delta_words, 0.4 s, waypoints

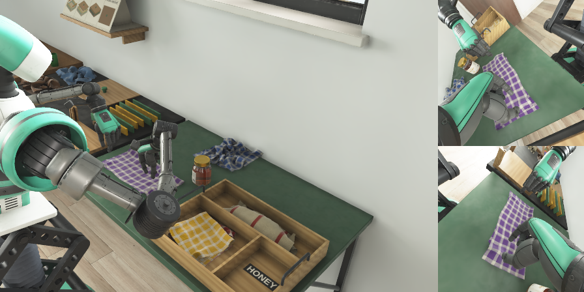R -206 809 1134, 6 100 -7, -66 9 75, 16, tips 15 25 124, 15 68 125, 6 44 74, -10 40 66, -21 39 60. L -392 807 1290, -6 100 5, -71 -8 70, 16, tips 15 -25 124, 15 -69 125, 6 -44 74, -10 -40 66, -22 -39 59. Base. Camera 888, 2 52 85, 100 -5 0

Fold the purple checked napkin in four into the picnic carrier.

R up 2 away 2 tipaway 0 close 1t500500500i500499500m500500500r500500501l499500500 L right 1 up 3 near 1 tipaway 0 close 1t500500500i500500500m500500500r500500500l501500500 B500500500
